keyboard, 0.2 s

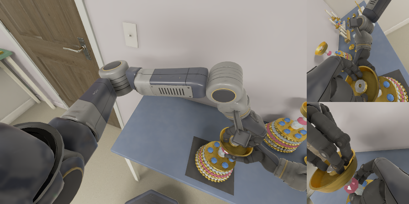R 262 480 182, -91 41 10, 11 0 99, 22, tips 16 28 123, 24 64 125, 6 67 124, -10 43 56, -22 42 51. L 255 397 180, -1 100 1, -99 -1 16, 37, tips 15 -21 124, 24 -73 125, 6 -72 125, -10 -40 64, -21 -38 58. Base. Camera 628, 0 76 65, 100 0 0

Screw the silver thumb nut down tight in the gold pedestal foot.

R> x15 L> d1 q21 ring 0 0 1
